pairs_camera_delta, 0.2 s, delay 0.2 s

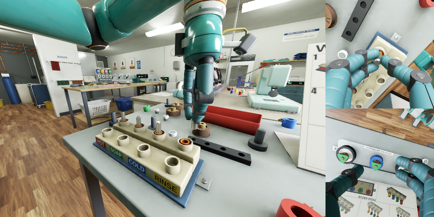R 384 -17 -144, 1 96 29, -96 -7 26, 49, tips 0 -34 146, 12 33 147, -12 33 147. L 63 9 208, 1 96 27, -5 27 -96, 1, tips 0 9 146, 12 -9 147, -12 -8 147. Base. Camera 186, 0 -96 -28

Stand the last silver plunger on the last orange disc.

R: position x=+0 y=+0 z=+0 grip=+1 thumb thumb_x=+0 thumb_y=-1 thumb_z=+0 index index_x=+0 index_y=+0 index_z=+0 middle middle_x=+0 middle_y=+0 middle_z=+0 | L: position x=-18 y=+1 z=-1 rotation rx=-0.2 ry=-0.1 rz=+0.4 grip=-1 thumb thumb_x=+0 thumb_y=-3 thumb_z=-1 index index_x=+0 index_y=+2 index_z=-1 middle middle_x=+0 middle_y=+2 middle_z=-1 | base forward=+0 left=+0 turn_left=+0.0
